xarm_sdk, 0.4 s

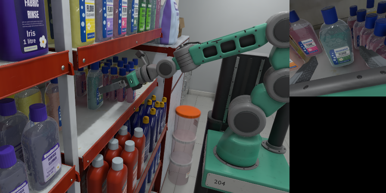R 43 -530 105, 0 -91 -42, -100 0 0, 110. Camera 824 -152 406, -89 -25 -37, -30 95 6
arm.set_servo_cartesian([43.5, -530.0, 105.1, -179.6, -64.9, -90.4])
arm.set_gripper_position(850)

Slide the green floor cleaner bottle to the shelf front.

arm.set_servo_cartesian([42.0, -541.3, 100.6, -180.0, -65.0, -89.0])
arm.set_gripper_position(819)
